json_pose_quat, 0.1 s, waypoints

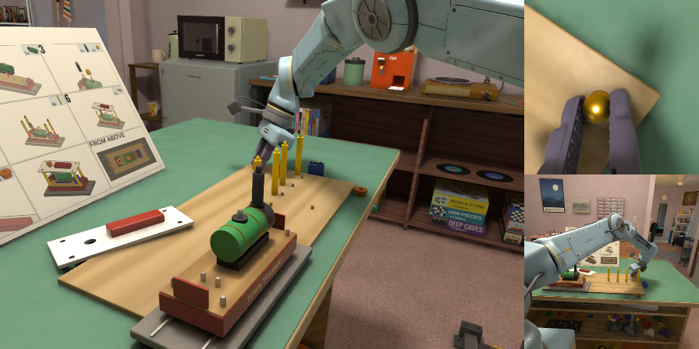R 677 -351 25, 29 29 -91, 70 -71 0, 20. Camera 326 352 295, 40 -84 -36, -89 -45 4
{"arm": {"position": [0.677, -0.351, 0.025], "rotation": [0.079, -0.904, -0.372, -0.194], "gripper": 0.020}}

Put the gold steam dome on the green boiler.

{"arm": {"position": [0.677, -0.351, 0.039], "rotation": [0.080, -0.904, -0.372, -0.195], "gripper": 0.011}}
